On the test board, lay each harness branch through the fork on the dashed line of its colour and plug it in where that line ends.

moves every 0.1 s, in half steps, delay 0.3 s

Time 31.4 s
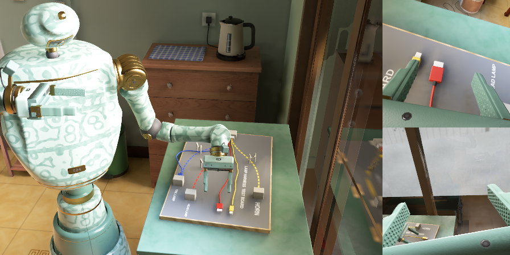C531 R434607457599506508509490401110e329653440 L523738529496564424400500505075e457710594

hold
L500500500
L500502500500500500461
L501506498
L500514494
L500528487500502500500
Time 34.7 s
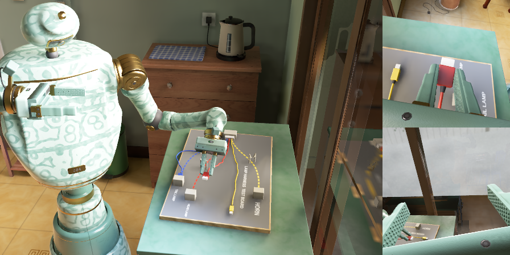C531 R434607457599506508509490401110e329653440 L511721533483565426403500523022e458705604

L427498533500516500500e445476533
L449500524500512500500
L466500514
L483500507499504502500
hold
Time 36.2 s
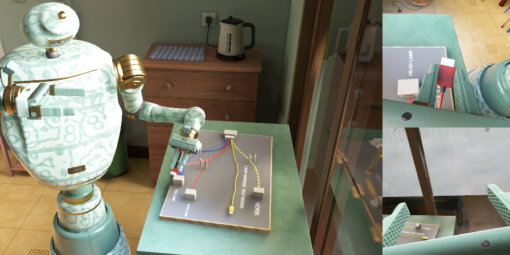C531 R434607457599506508509490401110e329653440 L483726544467564430409500542022e438698616

L563526533514470494500e500510487
L562522530516468495500e499512483
L545534518514476496500e498514479
L526548504508486496500
L509546497503494497500
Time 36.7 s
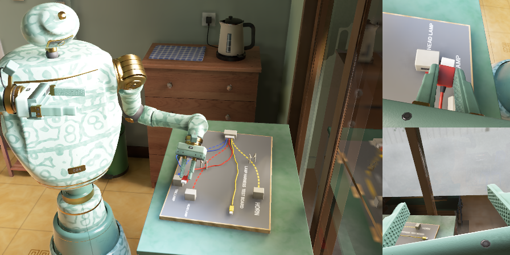C531 R434607457599506508509490401110e329653440 L494738550481570431403499526022e436700613

L503530497
L498514499
hold
L500500500
hold
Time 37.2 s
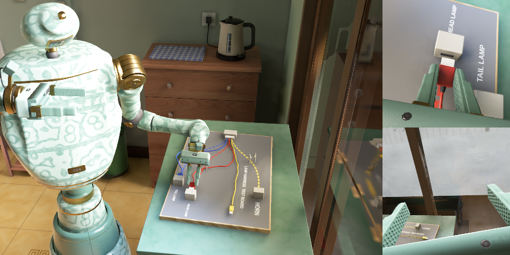C531 R434607457599506508509490401110e329653440 L499748551489574433401501517022e436703609

hold
L502500494
L504500489500498500500
L503500484
L499500483
L496500480
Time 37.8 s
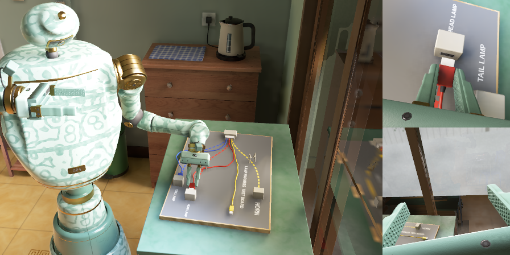C531 R434607457599506508509490401110e329653440 L499748551489574433401501517022e436703608

L497500476
L497502476
L496504474
hold
hold
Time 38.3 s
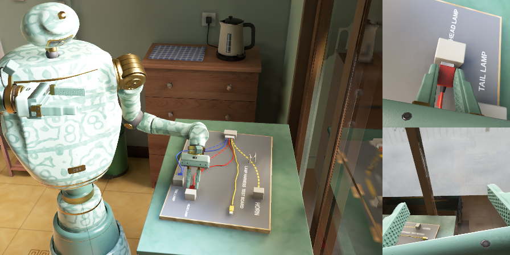C531 R434606457599506508509490401110e329653440 L499748547490574434401501516022e436704607

L497504482
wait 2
L498502487
L499500491
L501500498
L501498503
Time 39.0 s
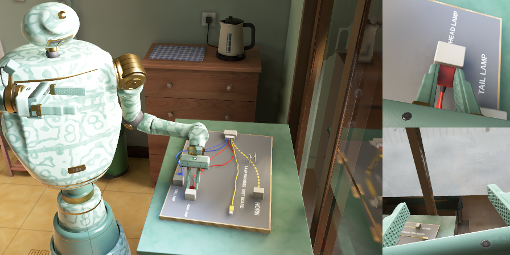C531 R434606458599506508509490401110e329653440 L499748546490574434401501516022e436705606

hold
hold
hold
L501498503500500500523
hold
hold
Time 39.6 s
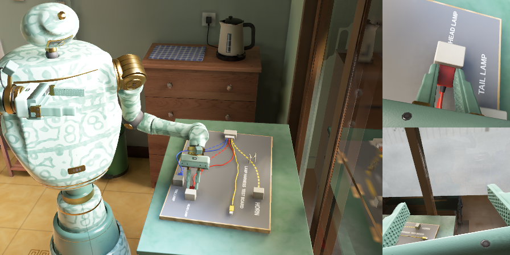C531 R434607457599506508509490401110e329653440 L499748546490574433401500516022e436704606

hold
hold
hold
L500490500
L499476502
L503456503
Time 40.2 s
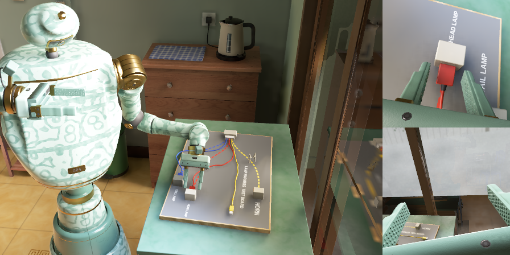C531 R434607457599506508509490401110e329653440 L499748546490574434401500516045e436704607

L512442502498500499508
L539438483496500501500
L566444464493502502508
L585456449491502503500e598514468
L591464443489500503508e598514455
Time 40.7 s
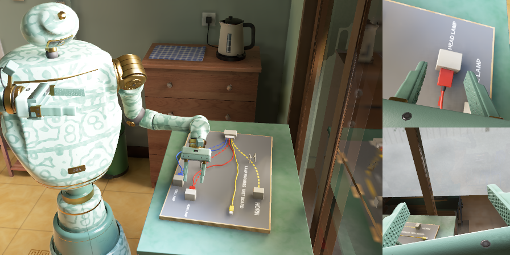C531 R434607457599506508509490401110e329653440 L501739546490574433401501515053e438703610

L592466441489500501500e595506452
L587468444492500499505e592498456
L578472453494500500500e578494458
L563478461494498500500
L544484474494498500500
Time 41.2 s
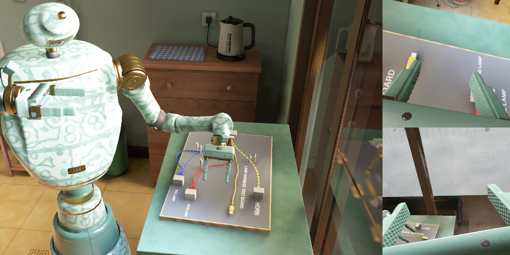C531 R434607457599506508509490401110e329653440 L523728533488568427401500517074e462705602

L526490483
hold
L503498499500500500503
L500500500
hold
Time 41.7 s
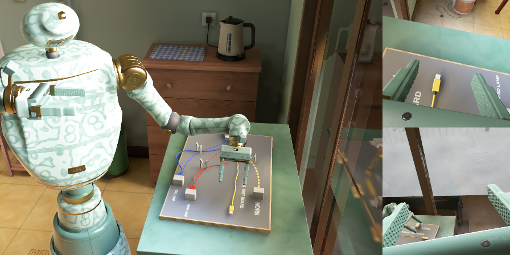C531 R434607457599506508509490401110e329653440 L535724525487564424401500516074e477703594

hold
hold
R500504500 L499504502e506494521
R501518498e499518496 L501518503e520480557
R501536498e500534494 L501536503e530476577
R501550498e499546491 L501550503e533478569
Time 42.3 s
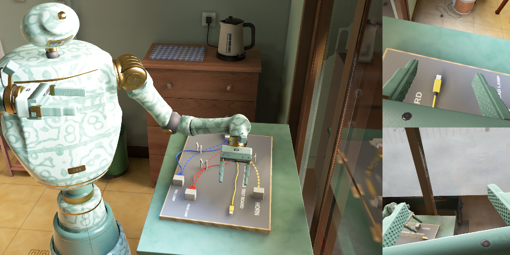C531 R434607457599506508509490401110e329653440 L535724525487564424401500516077e477703594

R501554498e499550491 L499554502500498500500e531482556
R498548499e501548490 L500548500e529484543
R497536503e506540487 L499536502e525488533
R498518506e507524490 L501518503e523482526
Le516480516
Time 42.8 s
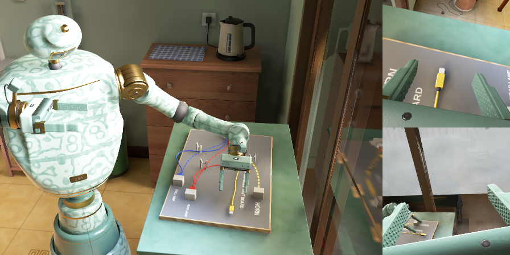C531 R435618456599506508509490401110e329662438 L535735525487565425401499516077e484698609

hold
hold
hold
L498502499501500498460
L499506497501500498460
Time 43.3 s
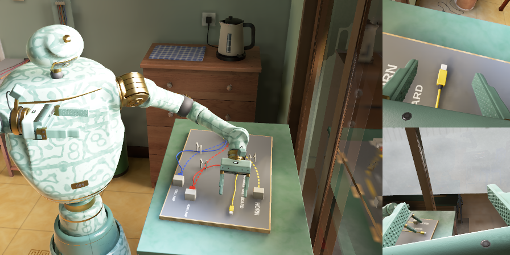C531 R434621457599506508509490401110e330668436 L535738525487564424401499516077e489694614

L498514493500500500460
L498528487500500500489
L497538482
L497542489
L498540493
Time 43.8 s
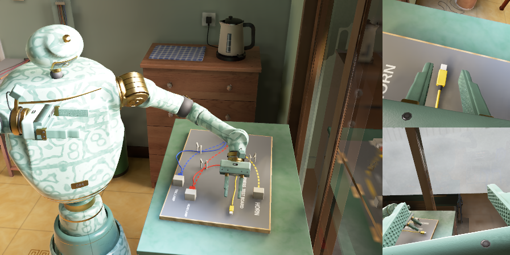C531 R434621457599506508509490401110e330668437 L535740524487564425401500516028e489695614

L499532497
L498522499500502500500
L499510502
hold
hold
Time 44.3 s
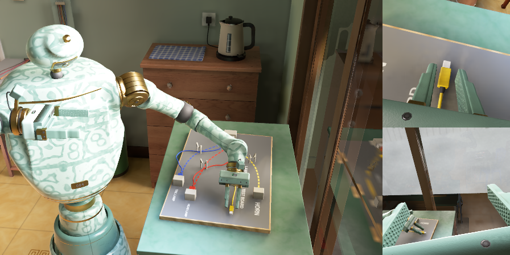C531 R434621457599506508509490401110e330668437 L535750521487564425401500516028e489699610

L498498499501500498472
hold
L500500500
hold
hold
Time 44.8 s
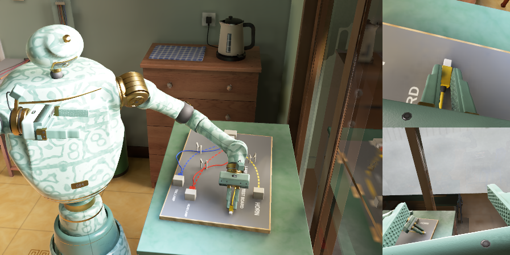C531 R434621457599506508509490401110e330668437 L535751521487565425402501517014e489699610

hold
L499492502500498500500
L501480504
L502460507500496500500
L504442508500494500500
L511422512500490500500
L522408515497488501500
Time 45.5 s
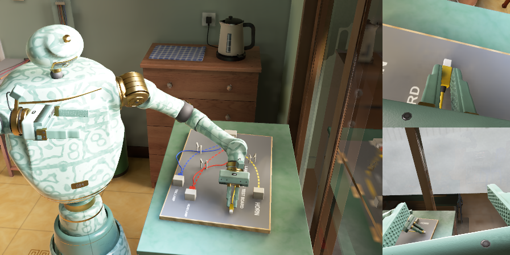C531 R434621457599506508509490401110e330668437 L535748522488565425401501516014e489699611

L534402519497486501500
L546406521498486499500e512474510
L560414521500486500500
L572424523500484500500
L584436527500482500500
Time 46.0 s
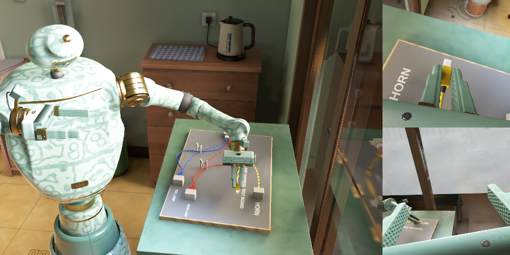C531 R434621457599506508509490401110e330668437 L540727526496564423400501506014e489691617

L593450530500482500500
L599468531500482500500
L603484533501482498500
L603494533501482498500
L600498529501482498500
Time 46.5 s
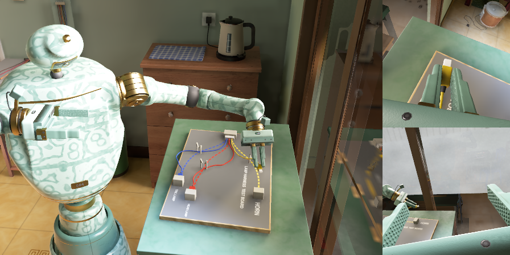C531 R434621457599506508509490401110e330668437 L561710533506564424400500492014e497683615

L588500528501484498500
L571502522501486498500
L550502516501490498500
L531502510503494499500
L513500506
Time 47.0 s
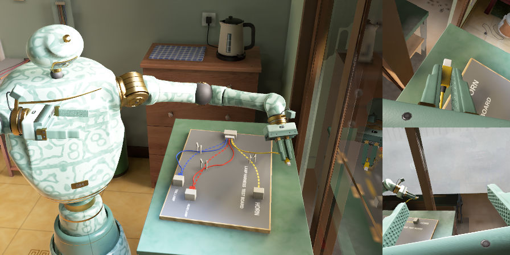C531 R434621457599506508509490401110e330668437 L586709540517564425403500478014e507676607

hold
L499500502
hold
L500502500
L497508495
L496516492
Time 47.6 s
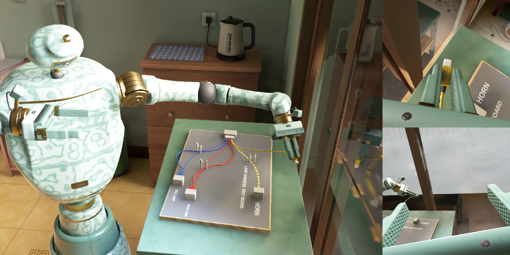C531 R434621457599506508509490401110e330668437 L591709542520565426403501474014e511673603

L496534486
L497550482
L502562482
L502570486
L496572501
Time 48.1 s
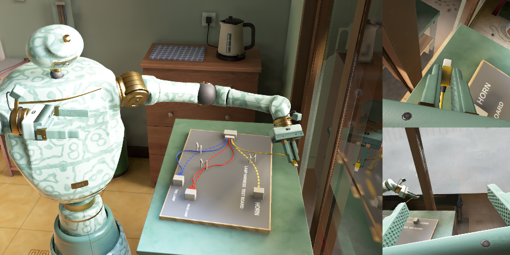C531 R434621457599506508509490401110e330668437 L591713540520565426403501474014e511675602

L484570518500504500500
R497498501 L459552535500516500500
L436534545500528500500
L422522549500536500500
L420518548500538500500
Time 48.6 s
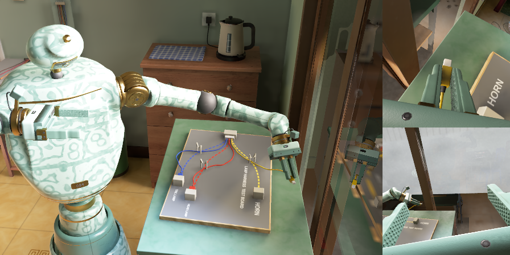C531 R434621457599507508509490401110e330668437 L590731538519564426403500475014e510682597

L420520548500538500500e477502533
L424524543500536500500e481504526
L445536527500526500500e489510507
L470546509499514502500
L488542498
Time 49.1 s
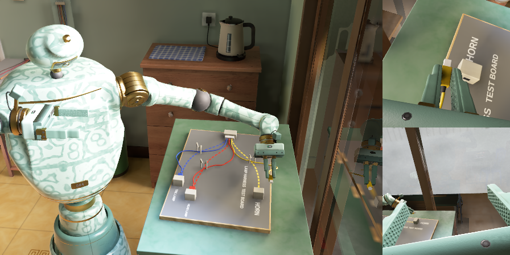C531 R434621457599506508509490401110e330668437 L572738550498565424400502504014e504683606

L495528496
L498512499
hold
hold
L500500500
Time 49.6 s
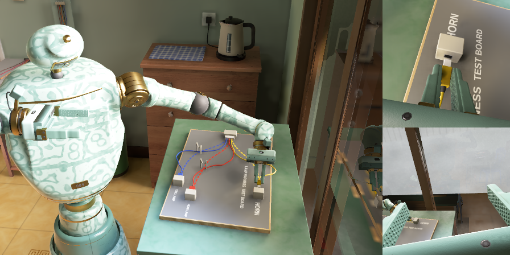C531 R434621457599507508509490401110e330668437 L564748553488564424401501516014e503687605

hold
L499502496500502500500
L497502489
L497500482
L498500480
L496500480
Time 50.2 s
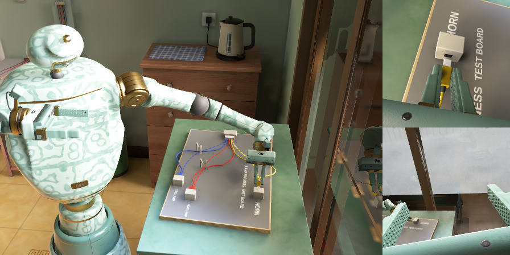C531 R434621457599506508509490401110e330668437 L564749553488564424401501517014e504687604

L495502477
L495502475
L495504475500502500500
L496504480
hold
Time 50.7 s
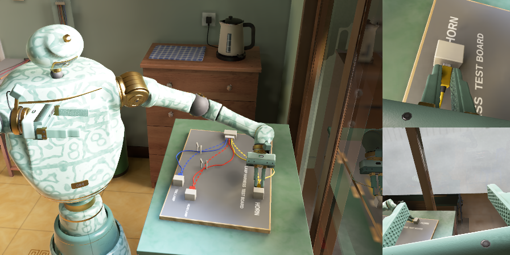C531 R434621457599506508509490401110e330668437 L563749549488565425401501516014e503688604

hold
L497502489
L497502495
L498500499
L499498502
L499498502
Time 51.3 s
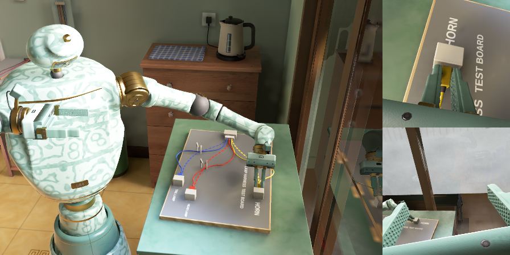C531 R434621457599506508509490401110e330668437 L563749548488565425401501517014e504688604

hold
hold
hold
L499498502498500499523
hold
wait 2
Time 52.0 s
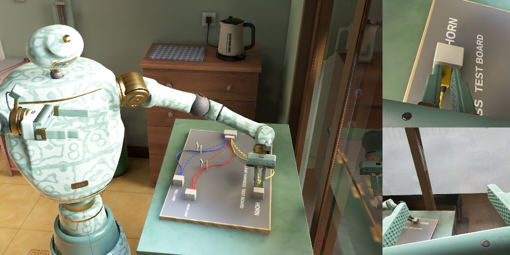C531 R434621457599506508509490401110e330668437 L563749548487565425402501517014e504687603

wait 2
L500498500
L499490502
L499476504
L499454508
L496436513
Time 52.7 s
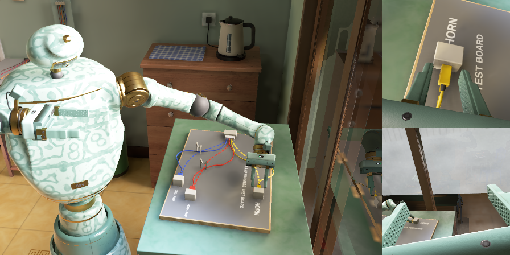C531 R434621457599506508509490401110e330668437 L563748548488564424402501517037e504687604

L479418519e475470553
L463410524e459474563
L458416527
L461430523
L472454516
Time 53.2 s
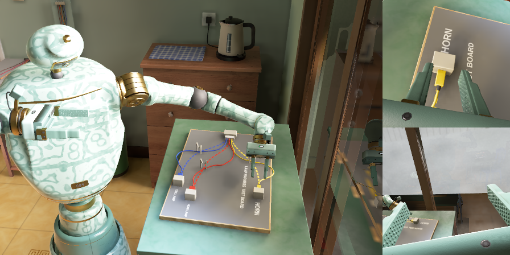C531 R434621457599506508509490401110e330668437 L562736551488564424402501517037e501682612

L482472509
L492486504
hold
hold
hold
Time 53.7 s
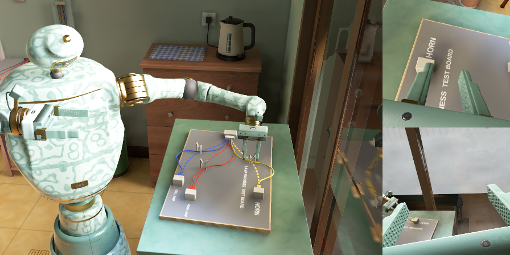C531 R434621457599506508509490401110e330668437 L553720556488565425402502517037e492677622

hold
hold
hold
hold
hold
